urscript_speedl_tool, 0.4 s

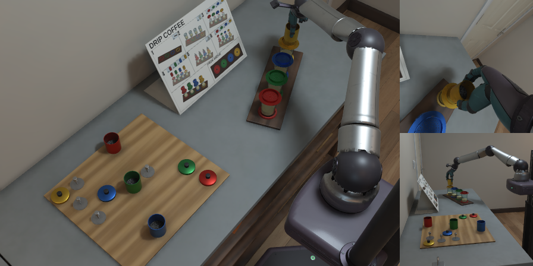R 360 1149 1371, 0 100 0, 15 0 99, 47, tips 16 14 124, 24 76 126, 6 77 125, -10 43 56, -22 42 51. Base. Camera 2180, 0 80 60, 100 0 0

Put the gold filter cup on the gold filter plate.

speedl(in_tool([0.001, -0.002, 0.000, 0.00, 0.00, 0.00]), a=5)
rq_move(171)
set_thumb([0.000, 0.000, 0.000])
set_index([0.000, 0.000, 0.000])
set_middle([0.000, 0.000, 0.000])
set_ring([0.000, 0.000, 0.000])
set_little([0.000, 0.000, 0.000])
set_base([0.000, 0.000, 0.000])
